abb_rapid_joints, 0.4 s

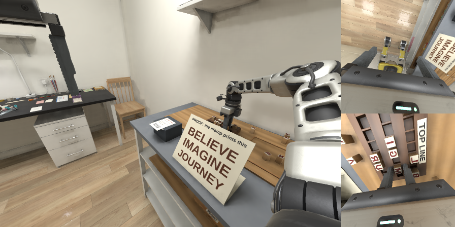R joints -31 114 -2 61 -54 72 -28, 365 -643 52, 0 0 -100, -1 -100 0, 28. L joints 128 10 -76 77 -55 115 -100, 341 5 356, 0 0 -100, 0 -100 0, 110. Torso joints 312. Base. Camera 112 -57 397, 71 -56 -43, -62 -78 0
T_ROB_R: MoveAbsJ [-31.2,113.5,-1.5,60.7,-53.7,72.4,-28.0], vmax, fine, tool0;
T_ROB_R: g_MoveTo 27.9;
T_ROB_L: MoveAbsJ [127.9,9.9,-75.7,76.9,-54.8,115.3,-99.9], vmax, fine, tool0;
T_ROB_L: g_MoveTo 110.0;
Set_torso [312.0];
Set_base [0.0,0.0,0.0];

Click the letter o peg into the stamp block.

T_ROB_R: MoveAbsJ [-16.9,113.9,-9.6,67.6,-57.0,75.4,-25.4], vmax, fine, tool0;
T_ROB_R: g_MoveTo 29.9;
T_ROB_L: MoveAbsJ [127.9,9.8,-75.7,76.9,-54.8,115.2,-99.8], vmax, fine, tool0;
Set_base [0.1,0.0,0.0];
